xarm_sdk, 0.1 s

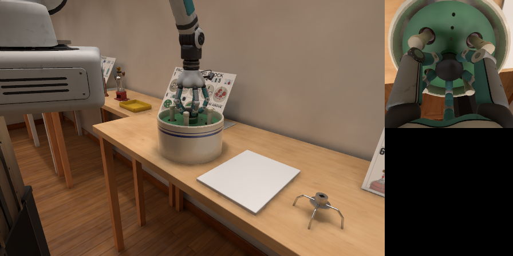R 460 317 1027, 0 0 -100, -61 -79 0, 55, tips 0 -35 146, 34 -10 146, 21 29 146, -20 29 147, -33 -10 146. Base. Camera 170 -446 1269, 34 87 -36, 93 -36 2
arm.set_servo_cartesian([459.7, 317.3, 1026.7, 179.9, -0.1, -37.6])
arm.set_gripper_position(296)
arm.move_thumb(0.0, -34.6, 145.9)
arm.move_index(34.0, -10.1, 146.4)
arm.move_middle(21.4, 29.2, 146.2)
arm.move_ring(-20.3, 29.3, 146.5)
arm.move_little(-33.2, -10.2, 146.1)
base.move(0.0, 0.0, 0.0)

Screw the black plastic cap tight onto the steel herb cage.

arm.set_servo_cartesian([459.1, 316.8, 1026.6, 179.9, 0.0, -37.5])
arm.set_gripper_position(312)
arm.move_thumb(0.0, -36.8, 145.9)
arm.move_index(35.5, -10.8, 145.5)
arm.move_middle(21.5, 30.2, 146.1)
arm.move_ring(-21.4, 30.3, 146.4)
arm.move_little(-35.3, -11.2, 146.1)
base.move(0.1, 0.0, 0.0)
